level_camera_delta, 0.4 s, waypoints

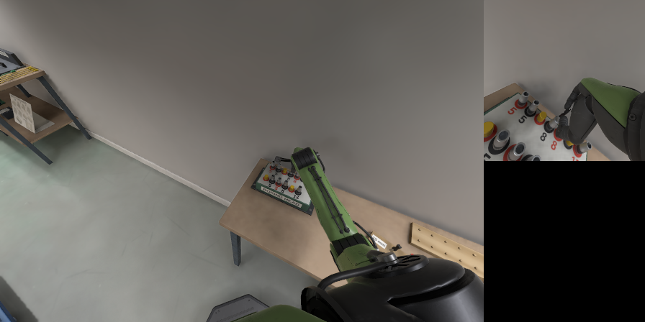R 227 632 525, 3 99 12, 35 -12 93, 8, tips 18 31 106, 18 63 108, 7 44 73, -10 40 65. Base. Head -17 49. Camera 755, 0 75 66, 100 0 0

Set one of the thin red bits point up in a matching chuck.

R512458492499511500501t500500500i500500500m500500501r500500500 B500500500 E501500
